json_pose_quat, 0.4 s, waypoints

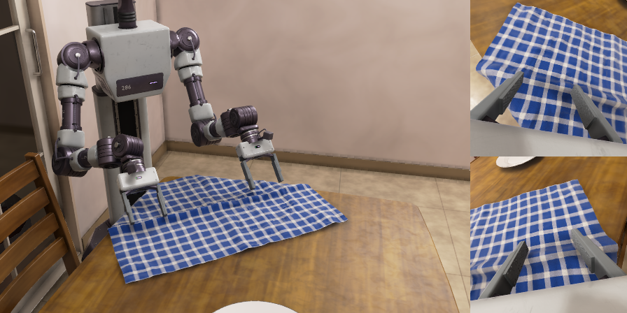R 667 -217 40, 78 -9 -62, -12 -99 0, 83. L 687 173 45, 68 -6 -73, -8 -100 0, 91. Camera 1791 -636 813, -76 48 -44, 53 85 0
{"right": {"position": [0.667, -0.217, 0.040], "rotation": [0.026, 0.899, -0.054, 0.433], "gripper": 0.083}, "left": {"position": [0.687, 0.173, 0.045], "rotation": [0.015, 0.930, -0.039, 0.366], "gripper": 0.091}}

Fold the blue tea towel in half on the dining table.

{"right": {"position": [0.673, -0.215, 0.025], "rotation": [0.019, 0.900, -0.050, 0.433]}, "left": {"position": [0.711, 0.180, 0.028], "rotation": [0.016, 0.929, -0.038, 0.369], "gripper": 0.104}}
